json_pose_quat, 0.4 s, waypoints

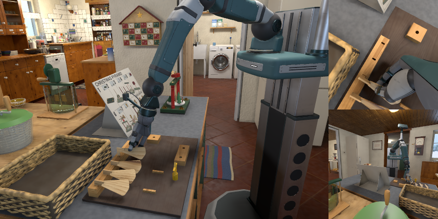R 651 193 74, 54 55 -64, -28 -60 -75, 0, tips 15 38 123, 20 51 124, 4 51 124. Base. Camera 630 925 479, -13 -93 -34, -99 15 -3
{"arm": {"position": [0.651, 0.193, 0.074], "rotation": [0.374, -0.871, 0.245, -0.202], "gripper": 0.000, "thumb": [0.015, 0.038, 0.123], "index": [0.020, 0.051, 0.124], "middle": [0.004, 0.051, 0.124]}, "base": [0.000, 0.000, 0.000]}

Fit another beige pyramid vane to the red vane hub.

{"arm": {"position": [0.582, 0.068, 0.123], "rotation": [0.351, -0.850, 0.322, -0.227], "thumb": [0.016, 0.050, 0.119], "index": [0.020, 0.043, 0.120], "middle": [0.004, 0.047, 0.122]}}
